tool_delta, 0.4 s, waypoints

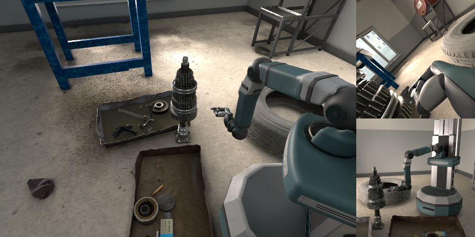R 207 765 925, -83 12 54, 56 9 83, 0, tips 21 44 80, 18 46 124, 6 44 75. Camera 1083, 0 67 74, 100 -1 0

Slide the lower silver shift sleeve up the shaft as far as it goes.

R501500494499500500500t500500500i500501501m500500500
